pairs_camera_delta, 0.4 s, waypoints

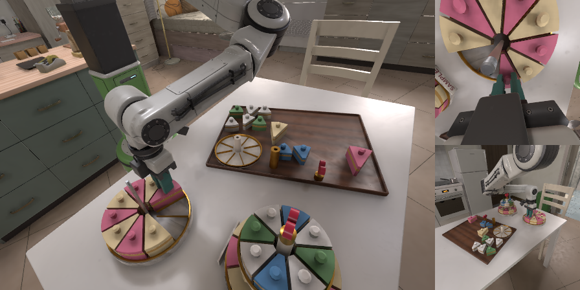R -136 102 515, 10 74 66, -77 -36 52, 16. Base. Camera 484, -10 -74 -66

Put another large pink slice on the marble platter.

position x=+0 y=+2 z=+2 grip=+15 | base forward=+0 left=+0 turn_left=+0.0
